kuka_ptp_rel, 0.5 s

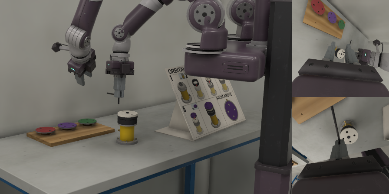R joints -25 26 76 33 11 44 -132, 446 22 1044, -4 12 -99, -52 -85 -8, 4. L joints 16 40 24 94 81 45 89, 511 154 1120, 33 -63 -70, -17 -77 62, 34. Torso joints 937. Base. Camera -427 1549 1423, 44 -87 -22, -89 -45 3

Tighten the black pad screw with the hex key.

R: PTP_REL {A1 -3.10, A2 -4.91, A3 5.27, A4 3.32, A5 -10.01, A6 -3.09, A7 -31.55}
R: GRIP(0.0)
L: PTP_REL {A1 0.00, A2 -0.43, A3 -0.22, A4 0.31, A5 -0.33, A6 0.06, A7 0.47}
SET_torso({t1 -3.4})
